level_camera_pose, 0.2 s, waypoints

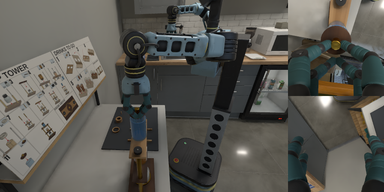R 209 241 1275, 0 100 0, -55 0 -84, 112, tips 19 -66 131, 19 66 131, -19 66 131, -19 -66 131. L -32 298 407, -1 100 0, 99 1 11, 12, tips 18 14 130, 19 -14 131, -19 -5 130, -19 6 130. Base. Camera 719, -2 50 86, 100 3 0
R552560569500600500445500416112t500500500i500500500m500500500r500500500 L492575352499600500599501511012t500500500i500500500m500500500r500500500 B500500500

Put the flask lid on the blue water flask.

L492576352499600500599501511000t500490497i500516494m500514493r500486493
